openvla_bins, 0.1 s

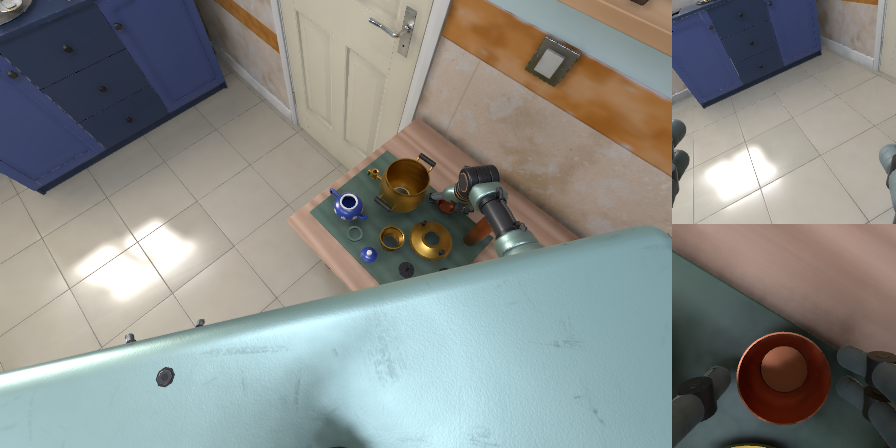R 350 -60 931, 6 18 98, 97 21 -10, 72, tips 0 -45 145, 12 44 146, -12 44 146. L -409 265 718, -40 -57 71, 91 -15 39, 126, tips 0 75 145, 12 -74 147, -12 -74 147. Base. Camera 867, 0 -41 -91

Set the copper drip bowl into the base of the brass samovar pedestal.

128 128 128 128 128 128 126 128 128 128 128 128 128 128 128 128 128 128 128 128 128 128 255 128 128 128 128 128 128 128 128 128 128 128 128
